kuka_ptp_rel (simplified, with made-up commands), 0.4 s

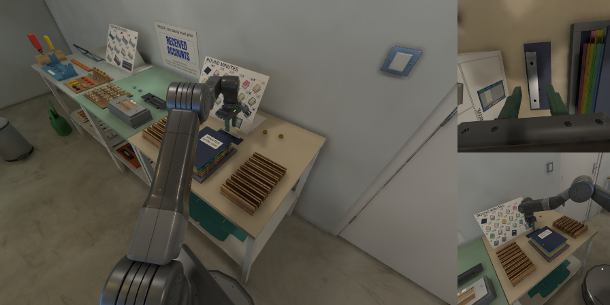R joints 53 72 29 0 79 -59, 458 -628 838, 0 0 -100, -12 99 0, 40. Torso joints 419. Base. Head -44 45. Camera -110 -60 1462, 50 -49 -71, -70 -72 0

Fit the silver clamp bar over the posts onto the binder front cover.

PTP_REL {A1 0.00, A2 1.52, A3 0.28, A4 -0.01, A5 -1.69, A6 0.51}
